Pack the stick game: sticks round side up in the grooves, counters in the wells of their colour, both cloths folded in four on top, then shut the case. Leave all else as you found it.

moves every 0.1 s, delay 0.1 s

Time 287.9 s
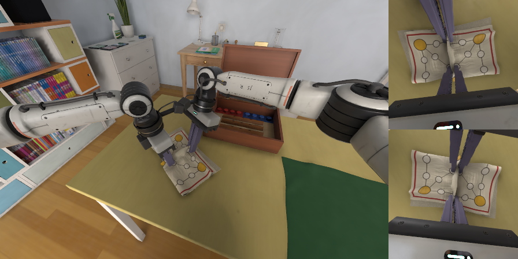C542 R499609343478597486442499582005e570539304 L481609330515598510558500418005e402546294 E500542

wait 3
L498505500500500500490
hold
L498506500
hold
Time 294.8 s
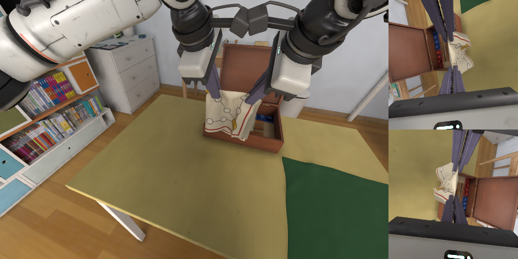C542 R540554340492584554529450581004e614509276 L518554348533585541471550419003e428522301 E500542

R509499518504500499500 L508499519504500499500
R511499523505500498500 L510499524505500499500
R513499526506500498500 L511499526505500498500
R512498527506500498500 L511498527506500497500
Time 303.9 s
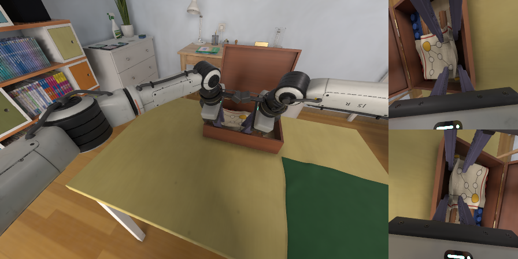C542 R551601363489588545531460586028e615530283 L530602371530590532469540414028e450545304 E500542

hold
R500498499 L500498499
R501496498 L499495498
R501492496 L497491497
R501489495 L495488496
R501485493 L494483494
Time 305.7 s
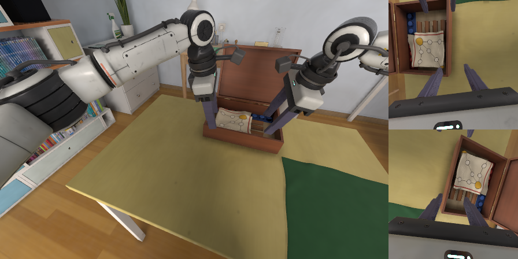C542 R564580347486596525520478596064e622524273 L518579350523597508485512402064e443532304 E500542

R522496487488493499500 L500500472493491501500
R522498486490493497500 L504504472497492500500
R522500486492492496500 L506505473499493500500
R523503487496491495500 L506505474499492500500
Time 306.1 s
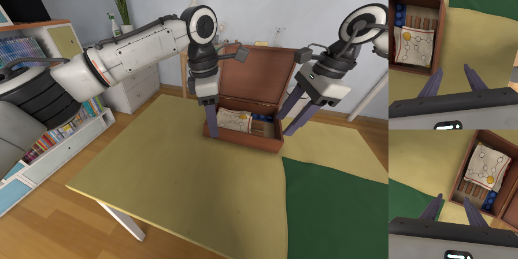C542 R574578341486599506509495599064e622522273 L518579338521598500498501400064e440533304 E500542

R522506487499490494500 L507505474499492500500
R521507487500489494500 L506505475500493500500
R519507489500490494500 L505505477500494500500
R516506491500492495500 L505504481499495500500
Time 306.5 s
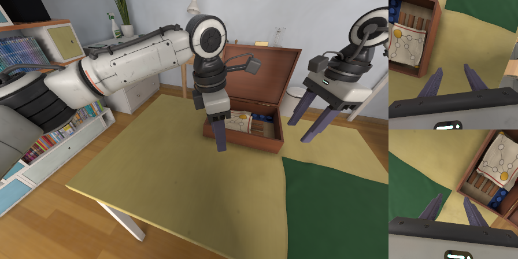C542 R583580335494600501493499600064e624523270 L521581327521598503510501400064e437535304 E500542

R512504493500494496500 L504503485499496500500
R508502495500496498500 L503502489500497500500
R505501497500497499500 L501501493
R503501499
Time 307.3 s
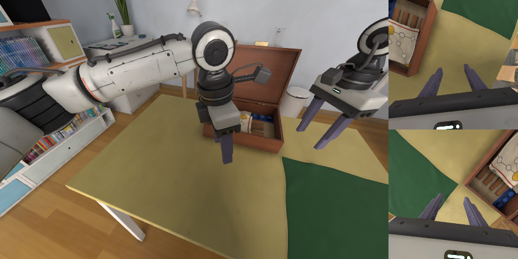C542 R590583331500600501482499598064e627525266 L522583320520598504517500401064e437535304 E500542

B500500492
B500500480
L501500499 B500500465
R501500499 B500500452
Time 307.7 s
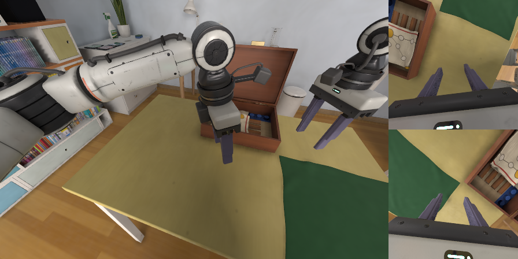C542 R590583331500600501482499598064e627525266 L522583320521598504517500401064e437535304 E500542

B500500442
R501500499 L501500500 B500500434
B500500430
B500500428
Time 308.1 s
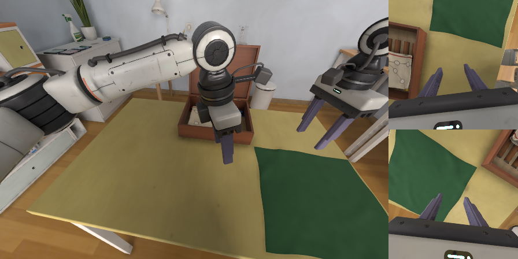C542 R590583331500600501483499598064e627525266 L523583319521598503517500401064e437535304 E500542

L500500500 B500500430
B500500435
B500500442
B500500452
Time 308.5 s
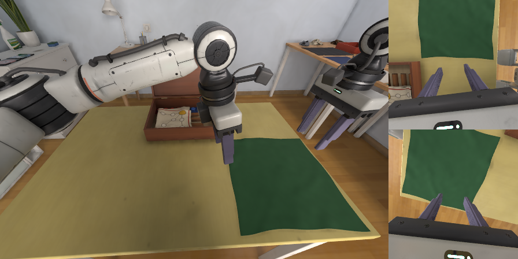C542 R590583331500600501482499598064e627525266 L523583319520598503517500401064e437535304 E500542

B500500465
R499500501 L499500500 B500500480
hold
R498500501 L498500501
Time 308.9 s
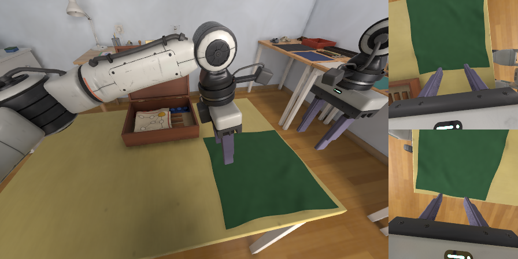C542 R590583331499600501482499598064e627525266 L523583319520598504517500401064e437535304 E500542

hold
hold
R501500500
hold
hold
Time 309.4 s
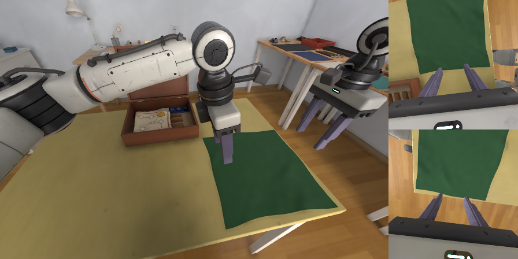C542 R589583332500600501482499598064e627525267 L522583320520598504517500401064e437535304 E500542

R500501500500500500496 L500501500500500500496
R500503500 L501503500
R499506500 L501506501500500501500
R499509499 L502508501
R499512499 L502511501500500501500
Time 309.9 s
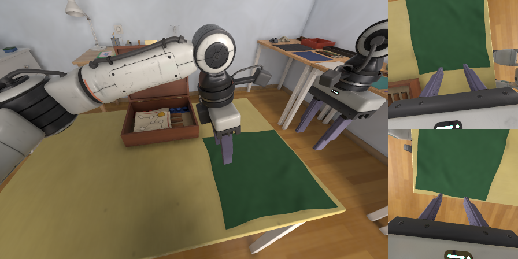C542 R589585332500600501482499598060e627526266 L523584320520598504517500401060e438536304 E500542

R499513499500501500500 L502513501500500501500
R498515500 L503515502500501502500
R498516499 L503516501
R499517499499501500500 L503517501499501501500
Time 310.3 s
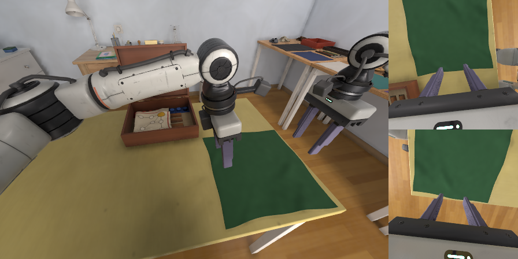C542 R589590331500600501483499599060e628527266 L524589320518598503516500401060e439538305 E500542

R499516499 L503516502499500502500
R498517499 L503516502500500502500
R498516500 L503516501
R499516500 L502516501500500501500
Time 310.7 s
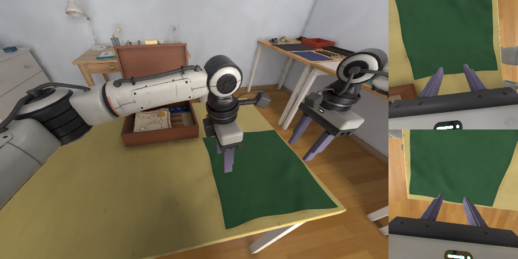C542 R588597331500600500484500599060e628530267 L525597321515599502516500401060e442542304 E500542

R499516500 L502516501
R500516499500501500500 L503516500500500501500
R500514500 L502514500
R500512500 L502512501
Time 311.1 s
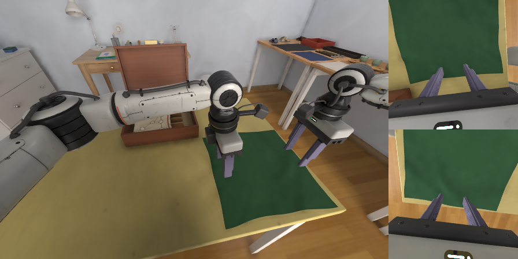C542 R588604331500600500485500599060e628532267 L526604321514599502516500401060e444545304 E500542

R500510500 L502509501
R500506500 L501506500
R500504500 L500504500
hold
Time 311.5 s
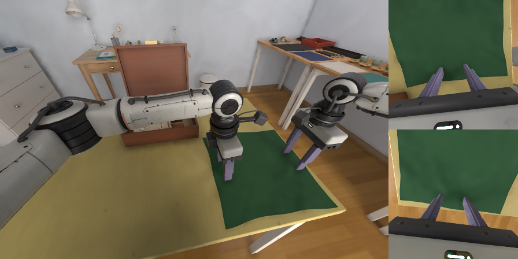C542 R588609331500600500485500599060e628533268 L527608321514599502516500401060e444547304 E500542

hold
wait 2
R500501500 L500501500
R500503500 L500502500
R500504500 L501503500
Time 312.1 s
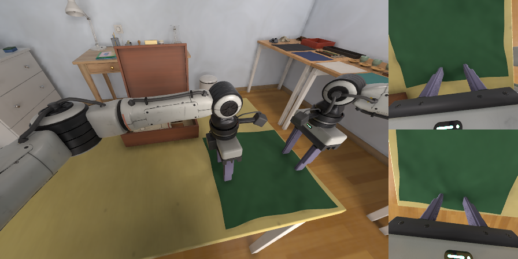C542 R588609331500600500485500599060e628534268 L527609321514599502516500401060e444548304 E500542

R500504500
R500504500
L500502500
L500503500
hold
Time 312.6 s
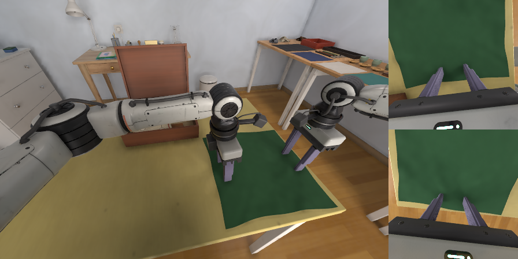C542 R588610331500600500485500599060e628534268 L527609322514599502516500401060e444548304 E500542

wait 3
R500504500500500500493 L501503500500500500492
R500503500
hold
L500503500500500500504
R500504500
hold
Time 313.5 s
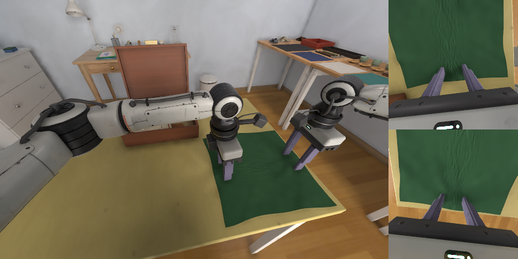C542 R588610331501600500485500599053e628534268 L527609321514599503516500401052e445548304 E500542

R500503500500500501493 L500504500500500500494
hold
R500504500 L500503500
hold
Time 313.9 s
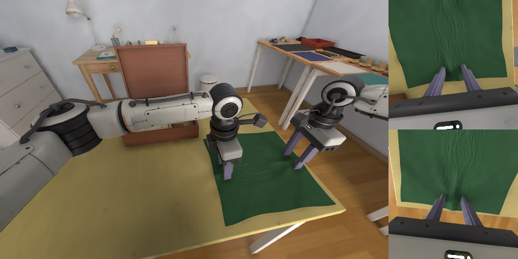C542 R588610331500600500485500599046e628534268 L527609321514599502516500401047e444548304 E500542

R500504500500500500494 L500503501500500500494
R500503500
L500504500
hold
R500504500500500500494 L500504500499500500493
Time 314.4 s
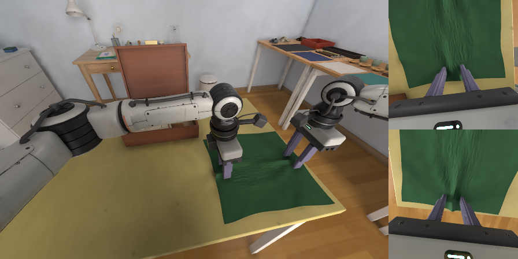C542 R588610331500600500485500599041e628534268 L527609322514599503516501401042e444548304 E500542

hold
hold
L499503500
R500503500500500501493 L499503500500500501493
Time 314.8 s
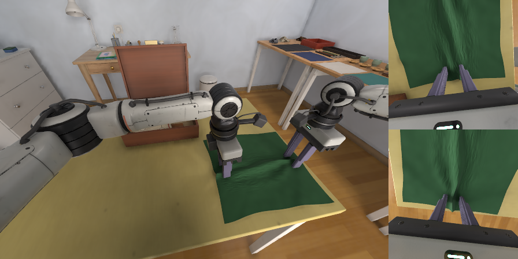C542 R588610331500600500485500599035e628534268 L527609322514599502516500401035e444548304 E500542

L500504500
hold
R501504500
R501504500500500500494 L500503499500500500494
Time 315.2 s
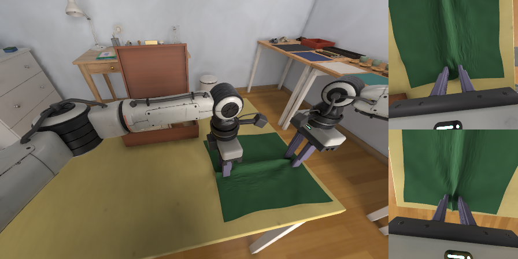C542 R588610331500600500485500599029e628534268 L527609322514599503516500401029e445548304 E500542

hold
L500504500
R500503500 L500504500499500500500
R500503500500500500493 L500504500499500500493
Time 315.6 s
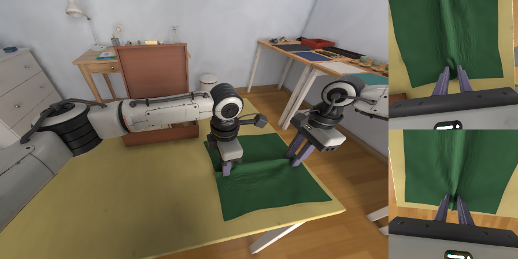C542 R588610331500600500485500599023e628534268 L527609322514599503516501401023e445548304 E500542

hold
hold
hold
R501504500500500500491 L499503500500500500491
R501503500500500500491 L499504500500500500491
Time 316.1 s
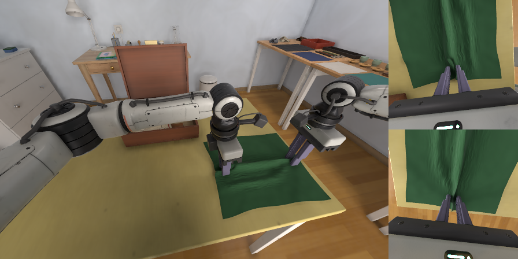C542 R588610331500600500485500599008e628534268 L527609322514599503516500401011e445548304 E500542

L499504500499500500495
R501504500499500500495 L499504500499500501495
L499504500500500501495
R500503500
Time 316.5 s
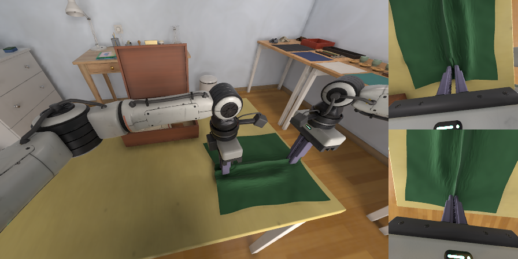C542 R588610331500600500485500599003e628534268 L527609321514599503516500401010e445548304 E500542

hold
R501504500
hold
hold
L499505500499500501490
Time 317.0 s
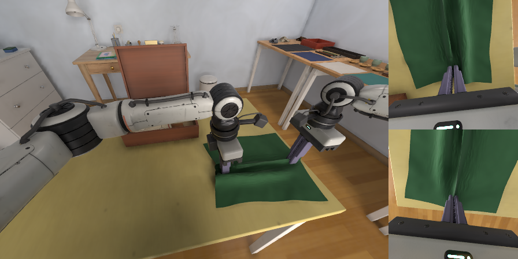C542 R588610331500600500485500599003e628534268 L527609322514599503516501401006e444548304 E500542

R501501500 L499502500
R501496500 L498497500
R501491500 L498492500
R500487500 L499489500
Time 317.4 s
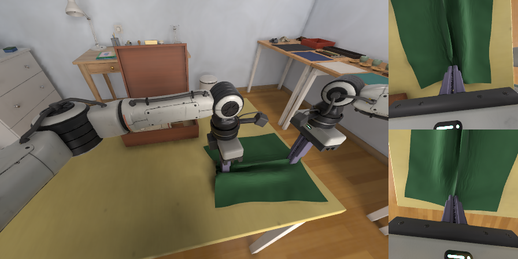C542 R588609331500600500485500599003e628534268 L527608321514599503516500401003e445548304 E500542

R500487500 L499488500
R501487500 L499488500
R501487500 L499488500
R500488500 L500487500
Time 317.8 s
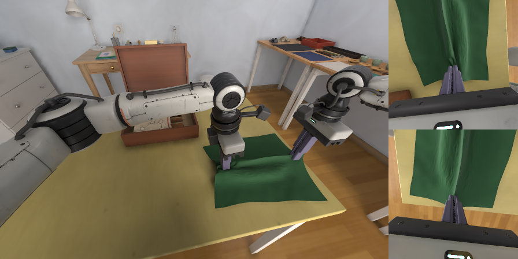C542 R588604330500600500485500599003e628532267 L527603321514599502516500401003e445545304 E500542

R500488500500500500500 L500487500
R501488501 L500488500
R501490501 L499491500
hold
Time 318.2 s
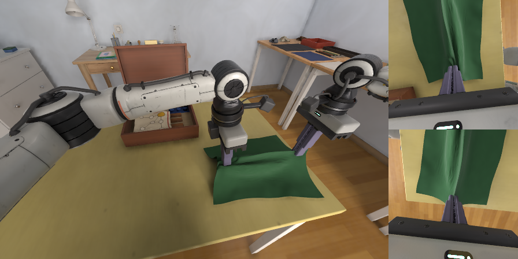C542 R588598331500600500485500599003e628531267 L527598321514599502516500401003e445543304 E500542

L500499500
L500500500
hold
hold
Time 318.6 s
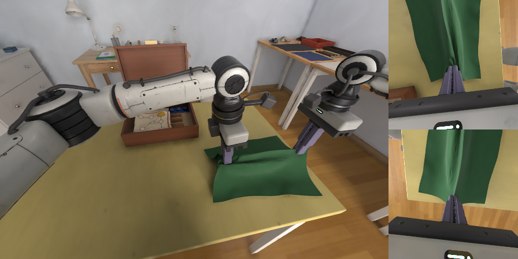C542 R588597331500600500485500599003e628531267 L527596321514599502516500401003e445542304 E500542

R500498500 L499498500500501500500
R499494500501500499500 L499495500
R499488501501499499500 L499489500500500500500
R499483501 L498484500501499500500
R498479502501499500500 L498480499
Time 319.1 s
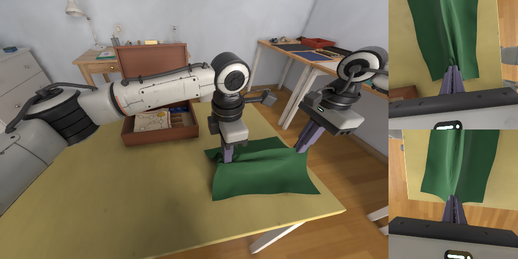C542 R587594331500600501484499599003e628530267 L527594321514599502515500401003e445541304 E500542

R498477502 L498477499501499501500
R498476502501499500500 L498475500501499501500
R497476502501498500500 L497476500501499501500e501483499
R495477504502498500500 L495477499502498500500e497484499
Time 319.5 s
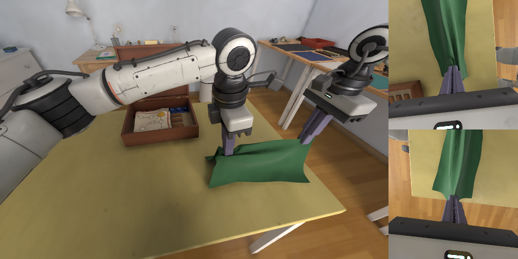C542 R586583332500600502482498598003e626526268 L526583321514599505517502401003e445534304 E500542

R491479506503497500500 L492479499503496500500e495487499
R484483509504495501500e493490506 L486483498504494501500e490489499
R478485513506493501500 L481486498505493502500e485488498
R473488516507491502500 L477488497506492502500e483489498
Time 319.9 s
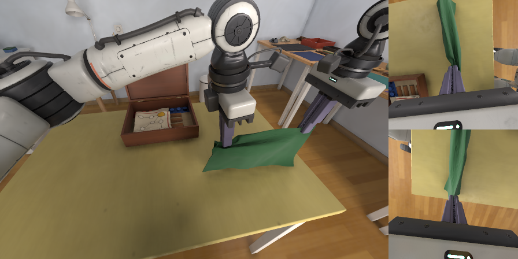C542 R582575334499600506478494597003e624523269 L522575321513599510522507403003e443530304 E500542

R470490517507490502500 L475489497507491503500e484490498
R468490517508490503500 L475490497507490503500e483484496
R468491517508490503500 L475491497507490503500e483477493
R468492517508490503500 L476491497507490504500e486478493
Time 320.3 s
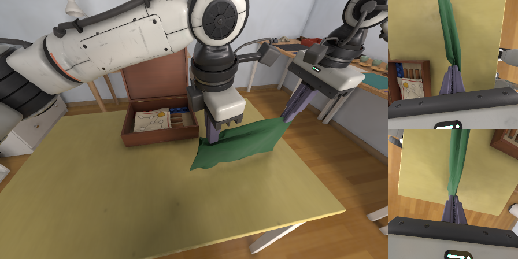C542 R567570342493598518463481591003e619520275 L511570319507597523537519409003e433521302 E500542

R467493517508490504500 L477493498507490504500e489478492
R468496517507490504500 L478497498506490504500e491478491
R469499516507490504500 L479499498506490504500e493482492
R469501516507490505500 L480500498506490505500e496483493
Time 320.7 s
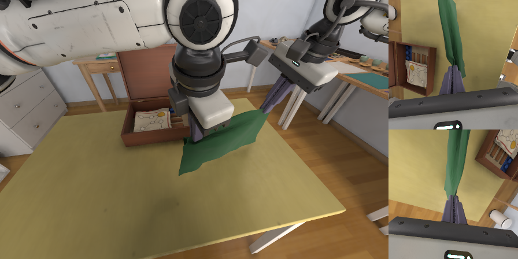C542 R555567349486596525452471583003e615519279 L502567319498595533547529417003e429514299 E500542

R469502516507490505500 L480502499506490505500e498481492
R469503516507491505500 L481503499506490505500e500484493
R469503515507491505500 L481503499506491505500e502485492
R472502513506491505500 L483502499505492505500e504483491
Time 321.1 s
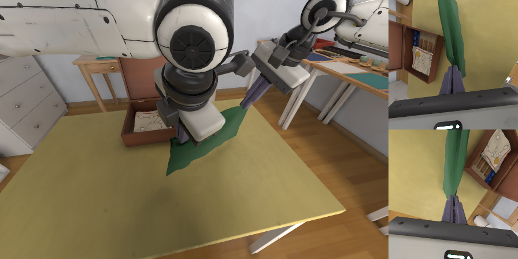C542 R541568356475592532443460572003e611521284 L493568318486590540557541428002e427507296 E500542

R476502511505493505500 L486501499504492504500e505487494
R483501508504495503500 L491501500503494503500e504494498
R490501505502497502500 L494501500502497502500
R495500503
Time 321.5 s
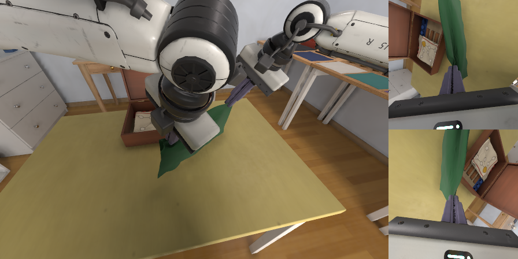C542 R530569361466587535439451562003e608524287 L487569318476586544561549438002e429502293 E500542

L499500500
hold
hold
hold
